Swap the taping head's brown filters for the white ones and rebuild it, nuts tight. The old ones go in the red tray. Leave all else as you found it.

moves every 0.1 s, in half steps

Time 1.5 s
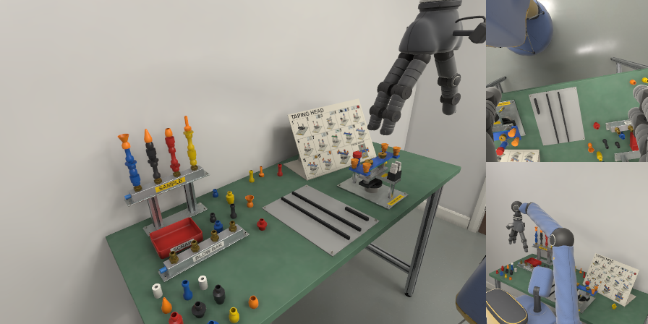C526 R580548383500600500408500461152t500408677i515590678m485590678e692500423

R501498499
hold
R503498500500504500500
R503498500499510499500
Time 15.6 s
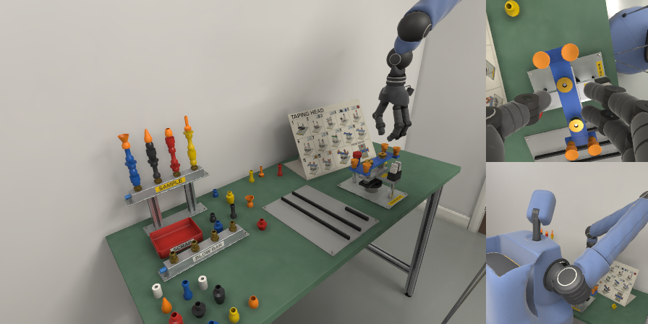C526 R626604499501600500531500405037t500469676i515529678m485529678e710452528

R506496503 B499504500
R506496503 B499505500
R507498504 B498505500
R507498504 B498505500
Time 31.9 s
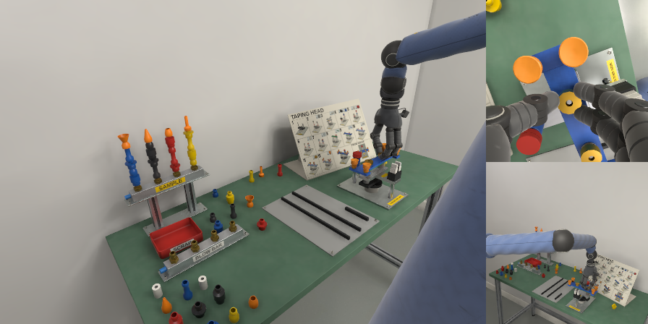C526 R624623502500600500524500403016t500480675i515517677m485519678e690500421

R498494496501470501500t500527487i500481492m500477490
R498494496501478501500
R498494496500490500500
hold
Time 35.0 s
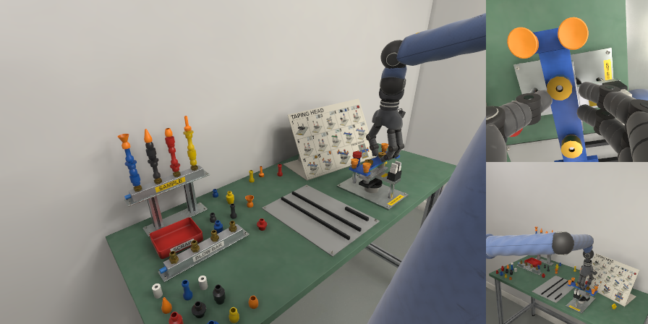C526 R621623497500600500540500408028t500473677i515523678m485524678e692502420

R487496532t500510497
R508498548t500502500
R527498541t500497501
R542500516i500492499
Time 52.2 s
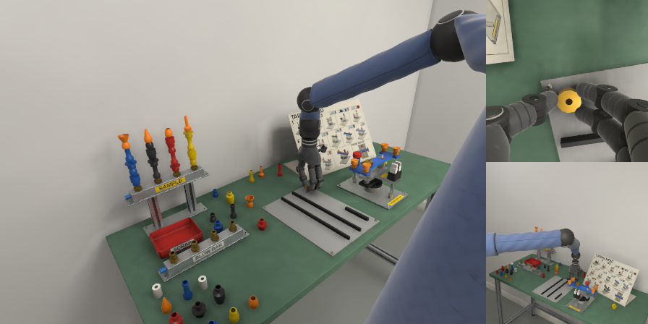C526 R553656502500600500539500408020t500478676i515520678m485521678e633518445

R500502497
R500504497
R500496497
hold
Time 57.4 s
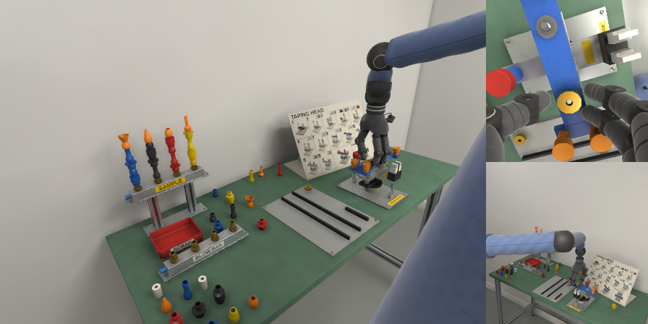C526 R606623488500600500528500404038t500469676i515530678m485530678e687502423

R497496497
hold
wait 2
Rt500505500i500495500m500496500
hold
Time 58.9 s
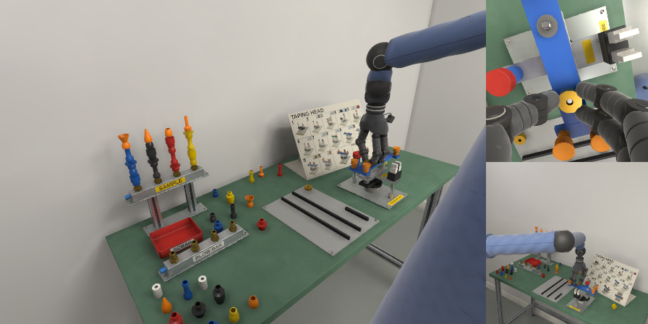C526 R606623488500600500528500404017t500480676i515519678m485521678e687502423

Rt500529485i500478490m500478491
R497496497501494501500t500527486
R498494496501478501500t500527486i500478490m500478491
R498494496501466499500t500527487i500478491
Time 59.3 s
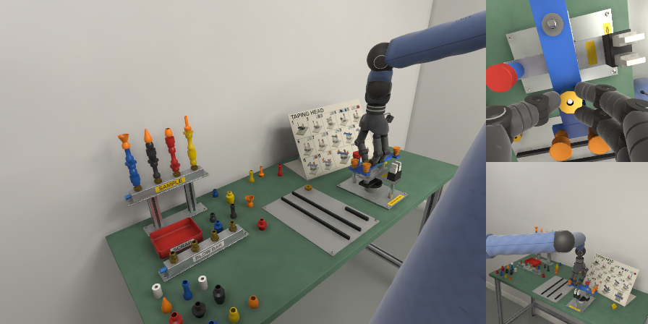C526 R606623488500600500538500408015t500481675i515518677m485520677e687502423

R497496497501462499500e492492503
R496494496500460500500
R498494496500460500500
R498496496500460500500
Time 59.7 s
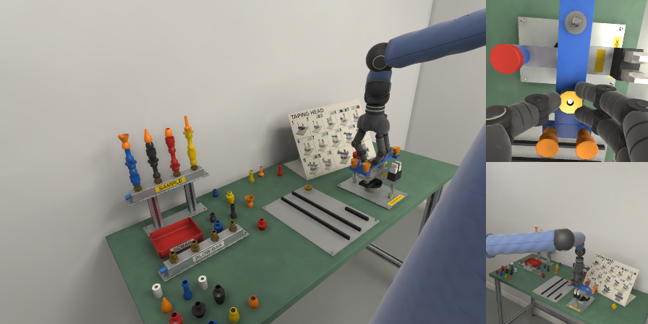C526 R606623488500600500563500422015t500482675i515518677m485520677e686500424

R498496496501462501500
R498494496501470501500
R498494496500484500500
hold
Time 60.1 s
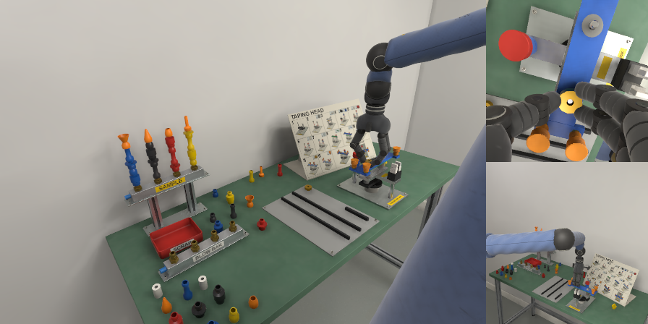C526 R605623488500600500576500435015t500482675i515518677m485520677e686500423

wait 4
R500494494
hold
hold
R498496496
hold
hold
hold
Rt500518492i500485495m500486495
Rt500504498i500496499m500497499
Rt500499500i500501500m500501500
Rt500498500i500502500m500502500
Rt500498500i500503500m500503500
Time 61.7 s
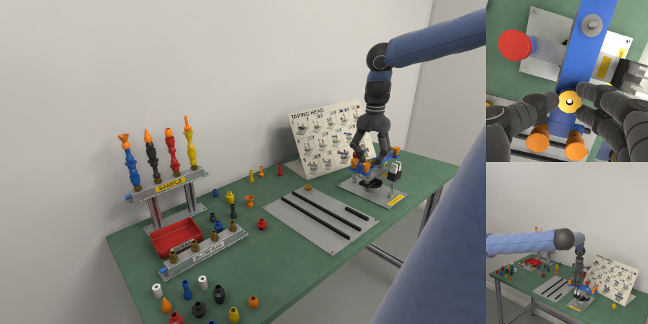C526 R605623488500600500576500435020t500478676i515520678m485522677e686500423

hold
Rt500499500
hold
R501496496m500499500
R511496488
R515494478
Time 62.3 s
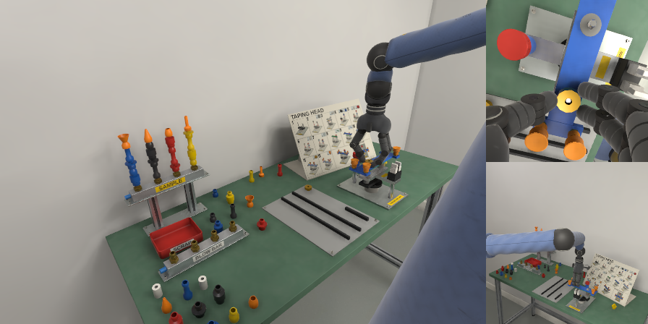C526 R606623487500600500576500435024t500476676i515522678m485523677e687500423

R504494466
R488496465500500500500t500506498
R477498484t500509497
R472498513t500509497
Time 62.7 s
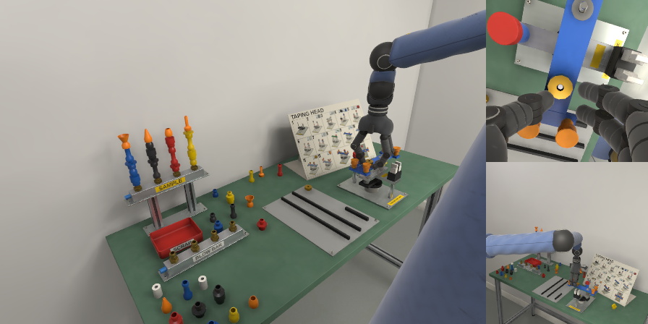C526 R605623483500600501576501435027t500473677i515522678m485522677e688500422

R478498539t500507498
R495496550t500499500i500500499m500501500
R522498539t500497501e494500503
R542498516i500489497
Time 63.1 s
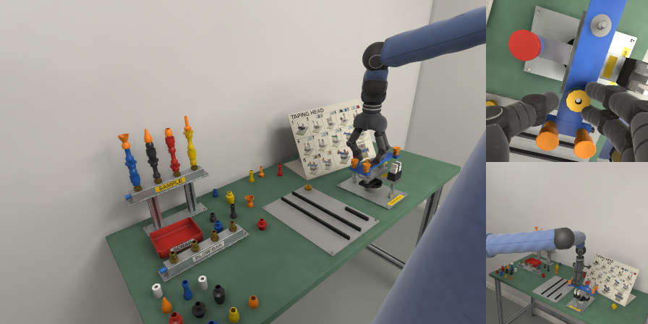C526 R604623490500600499575499434029t500478675i515528678m485531679e684500425

R549498496t500498501i500492498m500491498
R536498476i500498500m500491498
R508496461t500499501i500501501m500496500
R484494458t500499500m500500501
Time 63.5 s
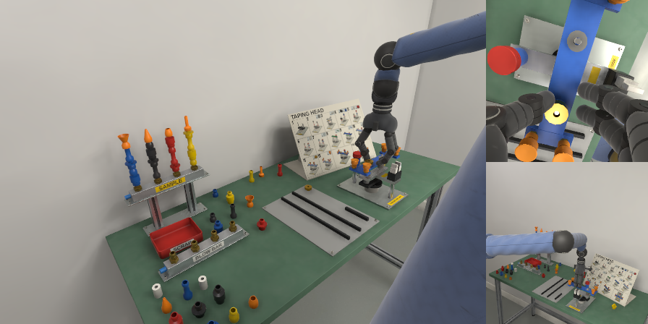C526 R611623488499600501575501434028t500471677i515522677m485522677e691501421

R468496455t500504499i500502501
R466498461t500510497i500501500
R467498486t500513497m500501500
R471498517t500511497e464494521
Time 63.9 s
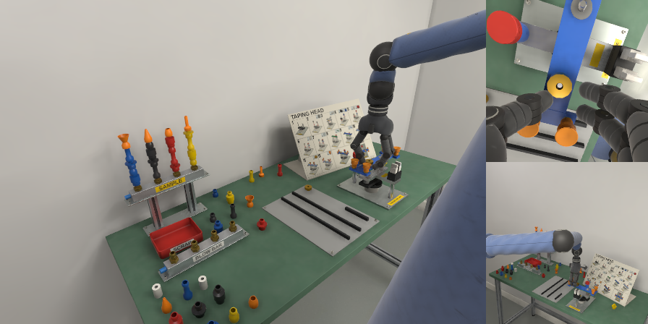C526 R604623482500600501576501434027t500474676i515523678m485523678e689501422

R481498542t500505499
R497498548t500498501m500501500
R520498537
R540498518t500496501i500490498
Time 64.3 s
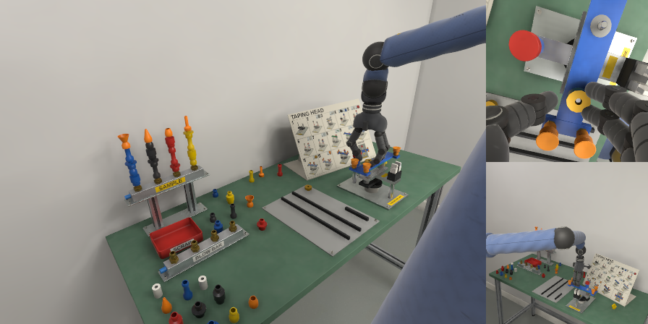C526 R604623490500600499576500434031t500477676i515528679m485532679e684500425

R549498496m500492498
R537498474i500498500m500491498
R509496460i500501500m500496499
R484494458m500499500e507498495
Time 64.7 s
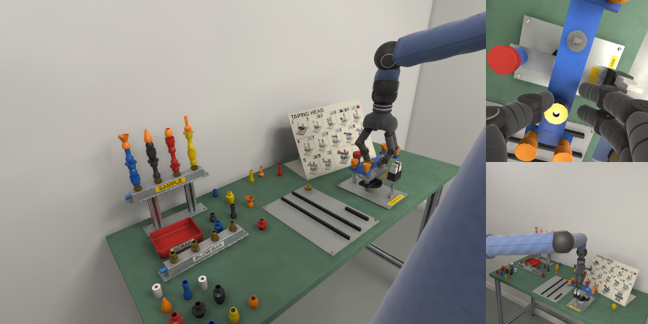C526 R611623488499600501575501434030t500470677i515523678m485523678e691501420

R467496456m500501500e494496503
R464498462t500510498e486500509
R468498487t500512497e474500517
R472498515t500510497
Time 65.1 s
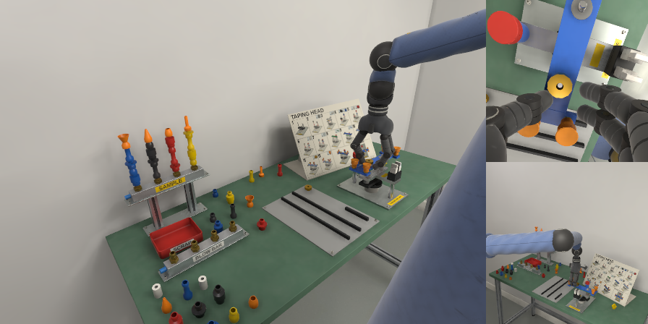C526 R604622483500600501576501435028t500473677i515524678m485524678e688500422

R479500541t500504499
R495498550t500499501
R522496539t500497501
R540498515t500497501i500491499m500498500
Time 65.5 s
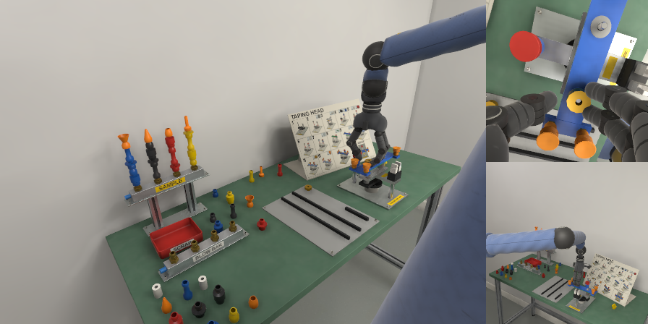C526 R604622490500600499575500434031t500476676i515528678m485532679e684500425

R548498495m500491499
R536498476i500499500m500492498
R509496460m500497499e526500483
R484494458m500500499
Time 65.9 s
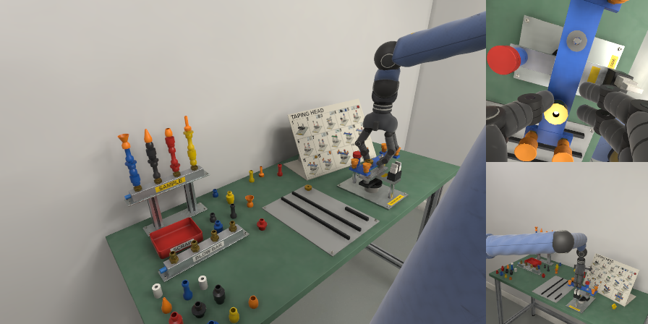C526 R611623489499600500576501435028t500473677i515524678m485523678e691501420

R468496458m500501501
R463498463t500511498
R465496487t500513497
R471496514t500510497
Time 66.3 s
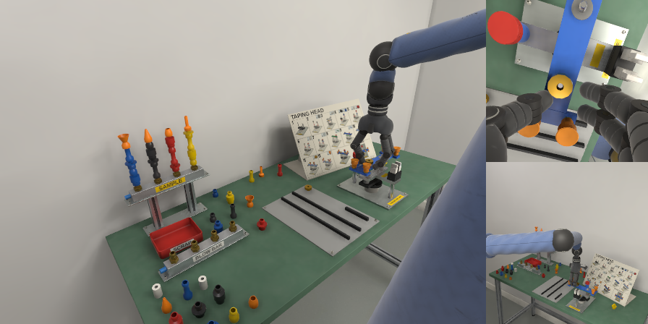C526 R604622483500600501576501434028t500474677i515524678m485524678e688500422

R481498539t500503499
R497498548t500498501
R522498539i500494499e494500503
R539498517t500497501i500491498m500499499
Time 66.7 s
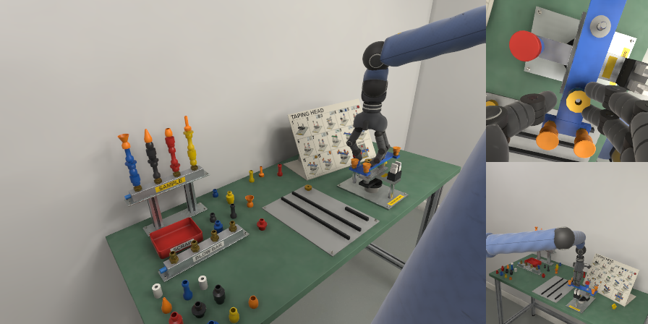C526 R604622490500600499576499434031t500476676i515528679m485531680e684499425

R548498495m500492498
R536496476i500499500m500492498
R510494463m500497499
R484494458m500499500
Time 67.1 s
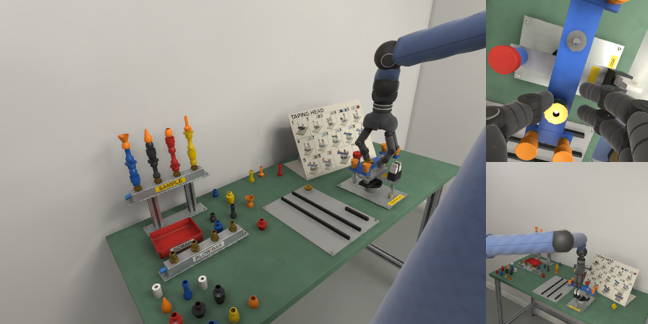C526 R611622488499600501575501434031t500470678i515524678m485523678e691500420

R468496458m500501500
R464498462t500511497
R467498486t500513497
R472498515t500510497e463498523
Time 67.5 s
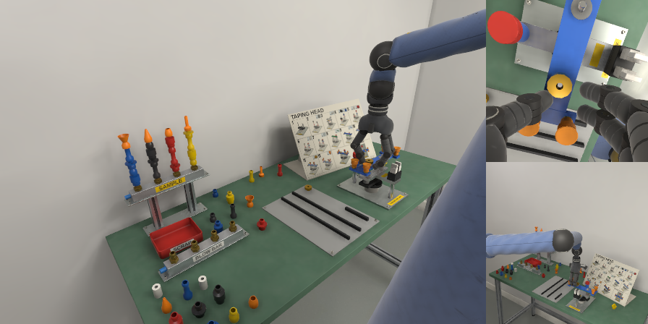C526 R604622482500600501576501435028t500474676i515524678m485524678e689500422

R481498542t500503499e459496525
R495498550t500498500e471498517
R520498537t500497501
R540498515t500497501i500491498
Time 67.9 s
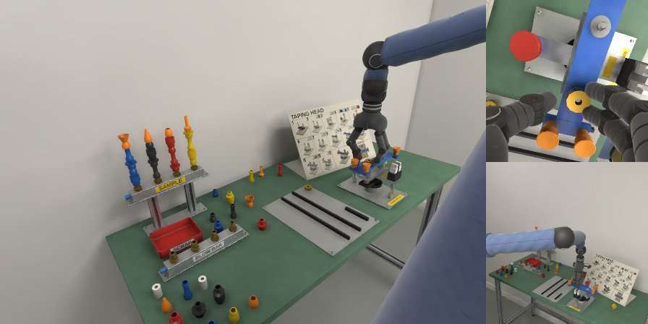C526 R604622490500600499576500434031t500476676i515528679m485532679e684499425

R548498495i500494499m500492499
R536498476i500499500m500492499
R511496461m500497499
R484494458m500499500
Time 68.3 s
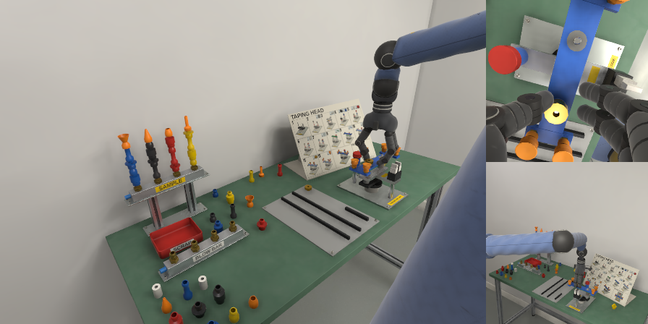C526 R611622488499600501575501434031t500470677i515524678m485523678e691501420

R468496458m500501500
R464498462t500511498e482496511
R465498487t500513497
R470498516t500510498
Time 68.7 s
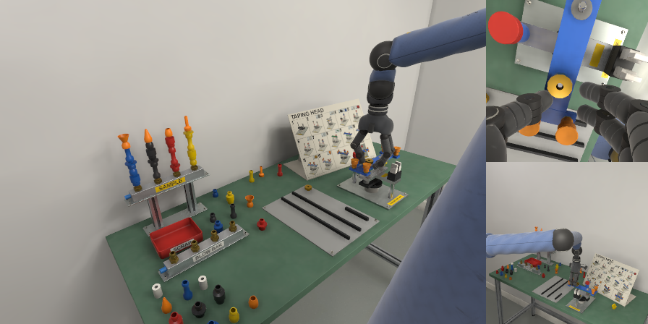C526 R604622483500600501576501435028t500474677i515524678m485524678e688499422

R481498542t500503499
R498498550t500498501
R520498537i500494499
R540498515t500497501i500491498
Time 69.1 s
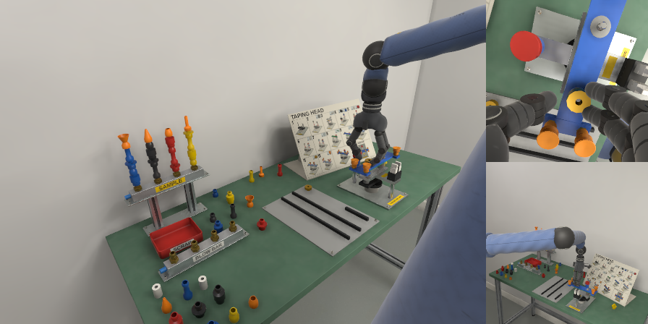C526 R604622490500600499575499434032t500476676i515528679m485532679e684499425

R548498495i500493498m500492499
R537498474i500498500m500492499e537504477
R511496461i500501500m500497499
R484492467m500499500
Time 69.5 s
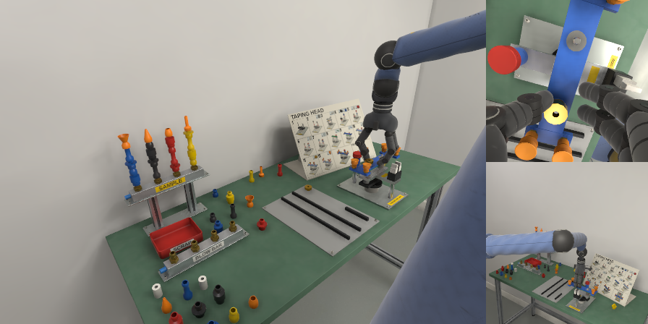C526 R611622488499600501575501434032t500469678i515523678m485524678e691500420

R467494486m500501500
R468496503t500510497
R480498507t500509497
R493498502t500503499
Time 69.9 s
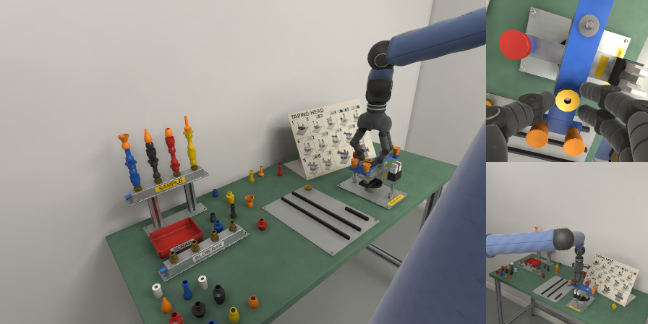C526 R606622487500600500576500435027t500475676i515525678m485524678e687499423

Rt500499500
Rt500498501
hold
hold
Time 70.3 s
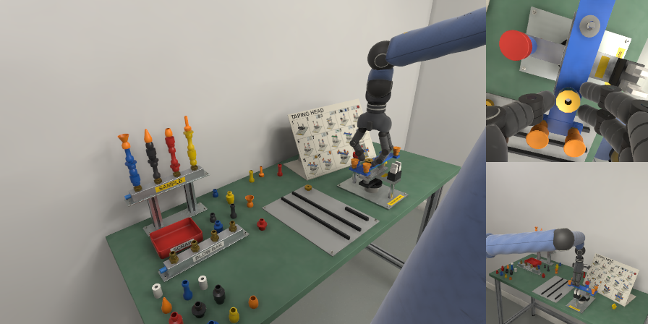C526 R606622488500600500576500435028t500474676i515525678m485524678e687500423

R497498497
hold
hold
hold
R508496491
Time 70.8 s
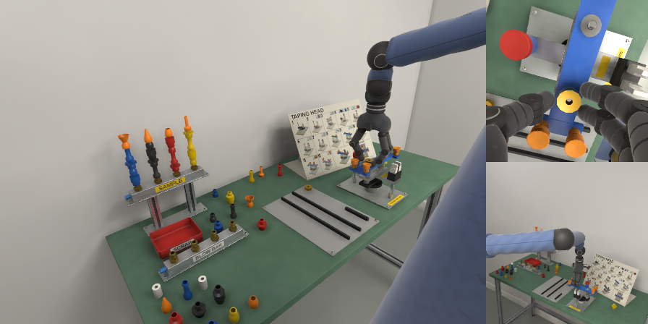C526 R606622488500600500576500435028t500474676i515525678m485524678e687500423

R512496484
R503496470
R487498464
R475498480t500505499
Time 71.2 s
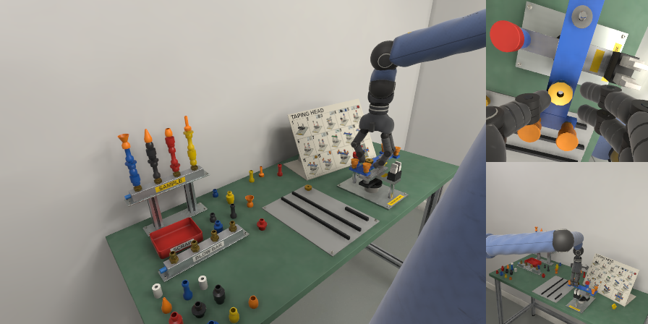C526 R606622483499600501576501435032t500470677i515525678m485524678e689500421

R471498508t500506499e466494520
R476496535t500503499
R491496549t500501500
R517498540t500499500i500494499
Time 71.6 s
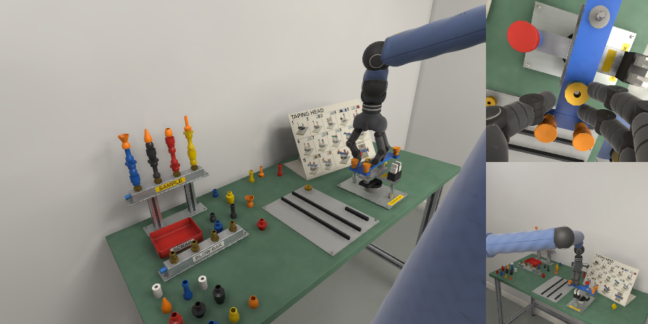C526 R602622489500600500575500434032t500475676i515534679m485525678e683499425

R539498522i500488498
R548498501i500489498m500493499
R540498480i500497500m500491498
R517494464i500501500
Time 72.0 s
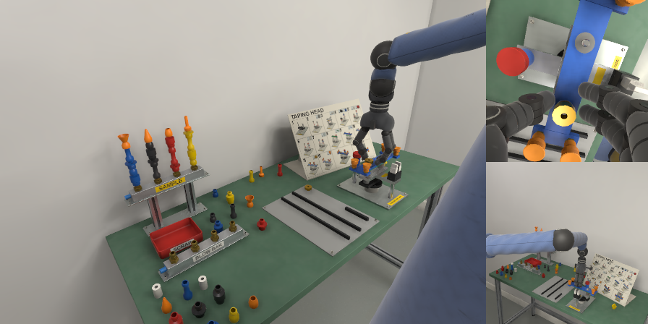C526 R611623490500600500576500435027t500474677i515522677m485525678e689500421

R490494458m500499500e508498494
R468496458
R463496461t500509498
R467496483t500512497
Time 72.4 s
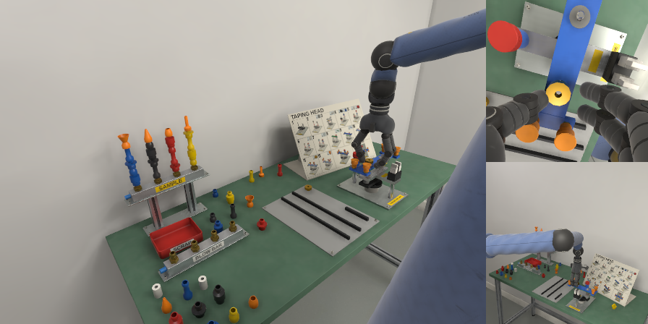C526 R606622483500600501575501434033t500469678i515524678m485524678e689499421

R471496511t500510498
R478498536t500504499
R491500549t500499500
R516498542t500497501i500494499
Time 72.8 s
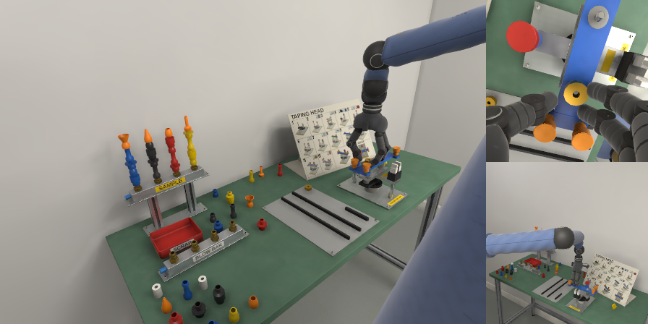C526 R603622489500600500575500434029t500477676i515533679m485525678e683499425

R538498521t500497501i500489499e515504492
R548498501i500491499
R540498480i500498500m500491498
R515496462i500501500
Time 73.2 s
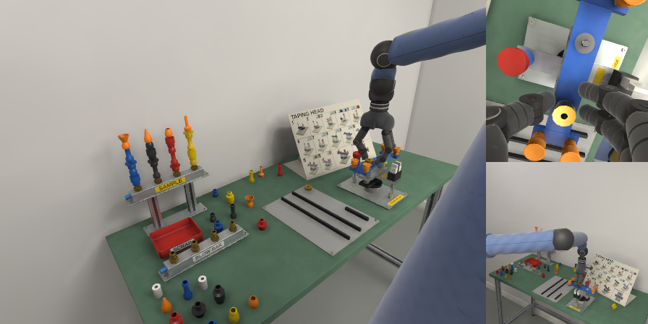C526 R611622490500600500576500435027t500474677i515522678m485525678e689500421

R490494458m500499500
R470496459
R464498462t500509498m500501500
R467498483t500511497
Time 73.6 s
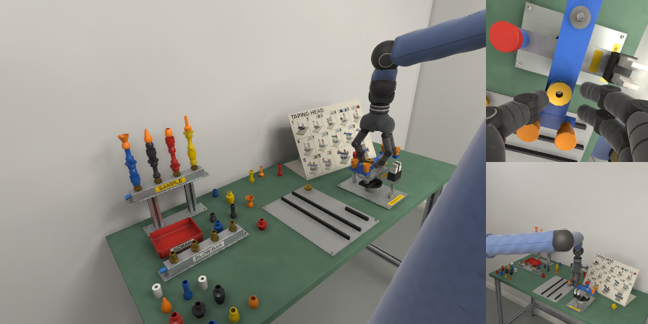C526 R606622483500600501576501435032t500470678i515524678m485524678e690500421

R469498510t500508498e464496521
R478498536t500502499e460494523
R492498550t500499501e466498520
R515496540t500498501
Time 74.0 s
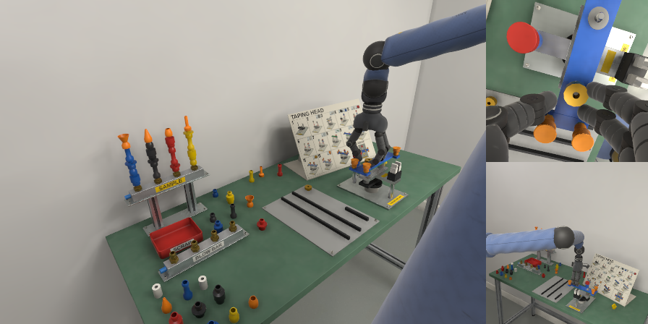C526 R603622489500600500575500434030t500476676i515533680m485525678e683498425

R536496520t500498501i500490498
R547496499i500491498m500492499
R541498478i500497499m500490498
R514496464i500501500m500496499
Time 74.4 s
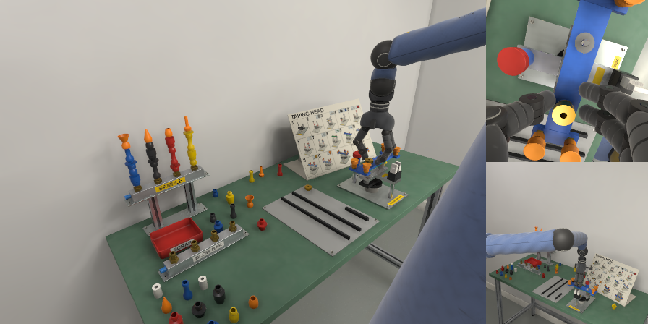C526 R611622490500600500576500435027t500475677i515523678m485525678e689500421

R488494459m500499500
R470496459m500501500
R466500461t500508498
R467500483t500510497e475496515
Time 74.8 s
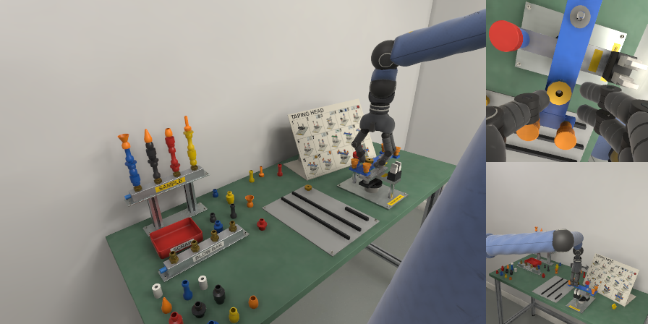C526 R606622483500600501576501435032t500470678i515525678m485524678e690500421

R471498511t500508497
R479498538t500502499
R492498550t500499501
R515496540i500495499
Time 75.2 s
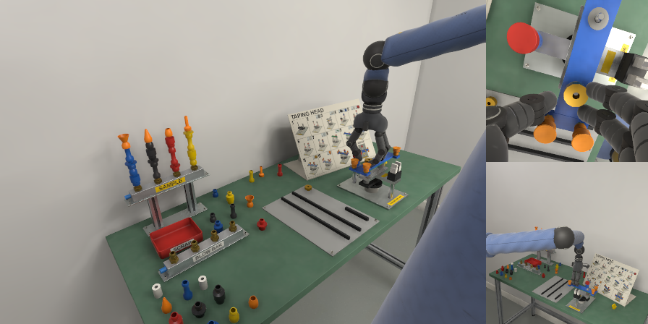C526 R603622489500600500575500434030t500476676i515532679m485525678e683499425

R536498520t500498501i500491499
R548498498i500492499m500491499
R540498477i500498500m500490498e537504477
R515496462m500495499
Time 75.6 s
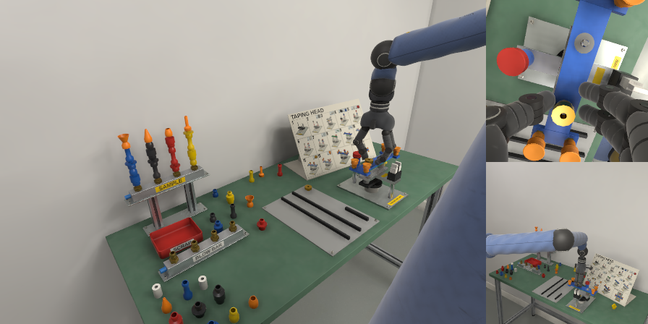C526 R611622490500600500576500435027t500474677i515523678m485525678e689500421

R487494464m500499500
R471496482i500501500m500501500
R468498503t500508498i500501500
R478498510t500508498m500501500
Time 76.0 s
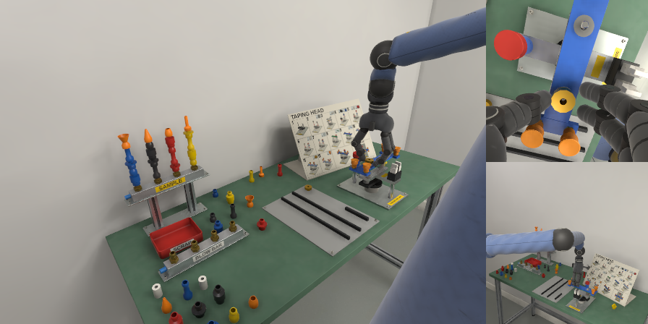C526 R606622487500600500576500435029t500472677i515524678m485524678e687499422

Rt500504499
Rt500501500
Rt500499500
Rt500503500i500496500m500497500
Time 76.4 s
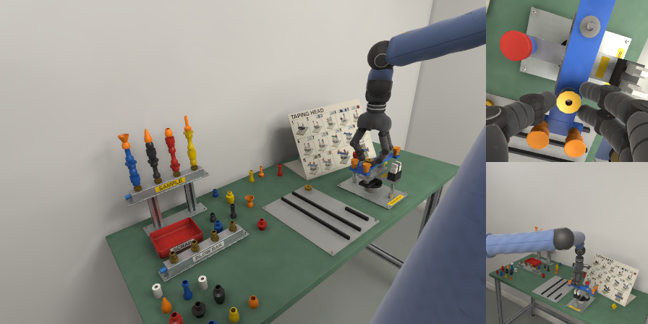C526 R606622488500600500576500435026t500475676i515524678m485524678e687499423

Rt500504500i500495500m500496500
Ri500495500m500496500
Rt500501500i500499500m500496500
Ri500499500m500499500
